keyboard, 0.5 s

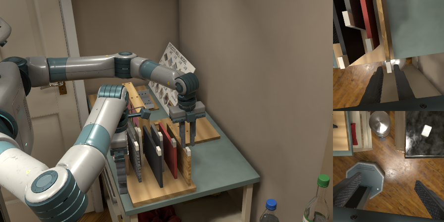R -160 767 943, 0 100 0, 15 0 -99, 128. L 50 913 1302, 0 100 0, 95 0 31, 26. Base. Camera 1146, -2 51 86, 100 4 0

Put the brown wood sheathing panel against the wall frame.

L> d1 f32 s1
